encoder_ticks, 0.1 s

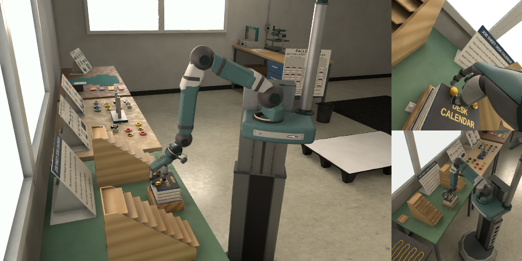R joints 71 56 119 -32 0, 232 -456 964, 0 0 -100, 32 -95 0, 11, tips 4 29 125, 26 66 126, 6 45 70. Torso joints 878. Base. Camera 1455 -83 1750, -91 -16 -38, -18 98 2
2857,2684,3398,1688,2049,11,4,29,125,26,66,126,6,45,70,878,0,0,2048

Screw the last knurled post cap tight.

2856,2684,3397,1689,2049,0,2,39,124,28,57,125,6,45,69,878,0,0,2048
